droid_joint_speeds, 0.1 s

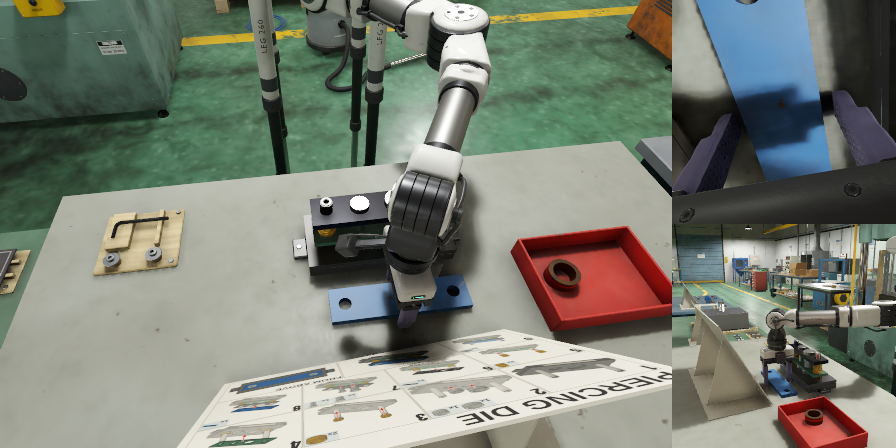R joints -36 92 94 66 87 87 61, 880 40 13, 0 1 -100, -100 0 0, 74. Torso joints 614. Base. Camera 1155 -94 568, -62 8 -78, 13 99 -1

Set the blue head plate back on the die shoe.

[0.00, 0.00, 0.00, 0.00, 0.00, 0.00, 0.00, 0.69, 0.000, 0.000, 0.000, 0.00]
